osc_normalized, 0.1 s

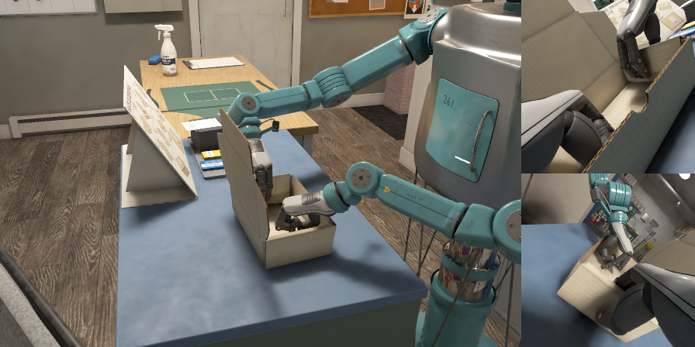R 558 -120 892, 0 16 -99, 1 99 16, 13, tips 15 35 123, 21 61 125, 5 63 125. L 535 25 866, 18 -23 -96, -94 26 -23, 0, tips 21 -44 81, 19 -37 119, 6 -43 75. Base. Camera 808 801 1430, -23 -86 -45, -97 26 0

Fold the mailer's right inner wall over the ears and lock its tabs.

[-0.001, 0.001, -0.018, -0.041, 0.003, 0.001, 1.00, 0.000, 0.000, 0.000, 0.000, 0.000, 0.000, 0.000, 0.000, 0.000, 0.000, 0.000, 0.000, 0.000, 0.000, 0.000, 1.00, 0.000, 0.000, 0.000, 0.000, 0.000, 0.000, 0.000, 0.000, 0.000, 0.000, 0.000, 0.000]
